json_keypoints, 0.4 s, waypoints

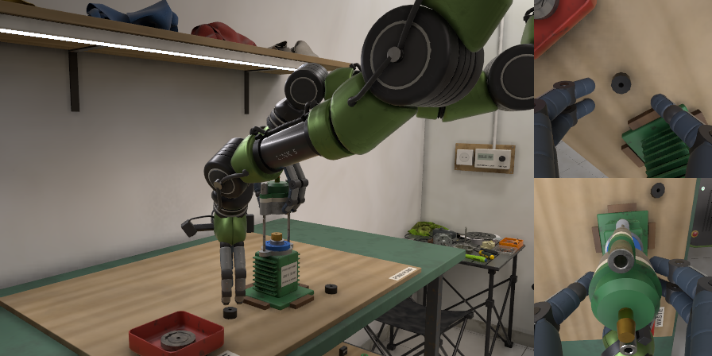R 642 4 202, 0 0 -100, -100 -3 0, 49, tips 0 -33 145, 12 34 146, -12 33 147. L 640 133 64, 0 0 -100, 77 -64 0, 57, tips 0 38 145, 12 -36 146, -12 -36 146. Base. Camera 60 715 366, 64 -76 -12, -76 -65 0
{"right": {"points": [641.6, 3.8, 321.6, 676.4, 5.0, 201.7, 607.4, 3.2, 201.5], "thumb": [0.0, -32.8, 144.9], "index": [11.5, 33.5, 146.2], "middle": [-11.5, 33.0, 146.7]}, "left": {"points": [640.7, 132.8, 184.4, 670.0, 108.8, 64.2, 610.7, 157.5, 64.6], "thumb": [0.0, 37.6, 145.2], "index": [11.5, -36.1, 146.4], "middle": [-11.5, -36.4, 146.3]}, "base": [0.0, 0.0, 0.000]}

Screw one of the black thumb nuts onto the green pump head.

{"right": {"points": [640.5, 4.2, 310.5, 667.7, 4.5, 190.6, 614.0, 3.9, 190.4], "thumb": [0.0, -12.6, 139.9], "index": [11.5, 14.5, 142.1], "middle": [-11.5, 15.8, 143.2]}, "left": {"points": [640.4, 133.7, 184.9, 669.8, 109.6, 64.7, 610.2, 158.6, 65.1], "thumb": [0.0, 37.8, 145.2], "index": [11.5, -36.4, 146.4], "middle": [-11.5, -36.7, 146.4]}, "base": [0.2, -0.6, 0.000]}
